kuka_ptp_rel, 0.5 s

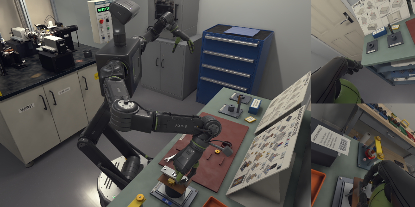R joints 92 68 -102 81 73 -112 148, 397 -547 108, 0 0 -100, -74 -68 0, 6, tips 15 31 107, 19 60 108, 6 45 63, -10 43 56, -22 42 51. L joints 69 82 -27 137 89 -99 52, 334 302 306, 0 0 -100, -100 0 0, 96, tips 15 12 123, 21 -106 124, 4 -106 125, -13 -107 122, -28 -104 102. Torso joints 444. Base. Camera 376 -1083 775, -13 84 -53, 99 15 -1

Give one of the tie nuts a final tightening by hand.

R: PTP_REL {A1 2.51, A2 13.90, A3 -1.66, A4 21.24, A5 -18.53, A6 17.71, A7 -35.71}
R: GRIP(6.5)
R: SET_thumb({thumb_x 0.3, thumb_y 1.0, thumb_z -0.5})
L: PTP_REL {A1 0.27, A2 0.03, A3 -0.32, A4 -0.08, A5 0.00, A6 0.07, A7 -0.05}
